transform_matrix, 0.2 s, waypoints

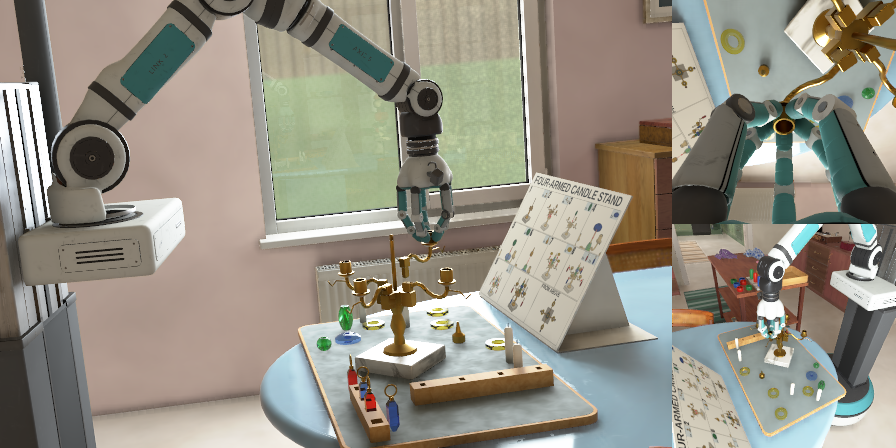R 625 185 240, 0 0 -100, -66 75 0, 16, tips 0 -16 147, 16 -5 146, 10 13 147, -9 13 147, -15 -5 147. Base. Camera 434 -1369 543, 1 99 -17, 100 -3 -9
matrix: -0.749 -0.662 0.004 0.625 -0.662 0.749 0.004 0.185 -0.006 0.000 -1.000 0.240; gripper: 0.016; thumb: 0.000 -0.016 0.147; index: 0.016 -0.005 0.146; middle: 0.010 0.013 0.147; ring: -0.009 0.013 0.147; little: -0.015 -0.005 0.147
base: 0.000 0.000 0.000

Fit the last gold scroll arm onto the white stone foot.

matrix: -0.672 -0.740 -0.001 0.614 -0.740 0.672 0.004 0.191 -0.002 0.004 -1.000 0.232; gripper: 0.002; thumb: 0.000 -0.005 0.141; index: 0.002 0.000 0.138; middle: -0.001 0.000 0.138; ring: 0.000 0.000 0.138; little: 0.001 0.001 0.138
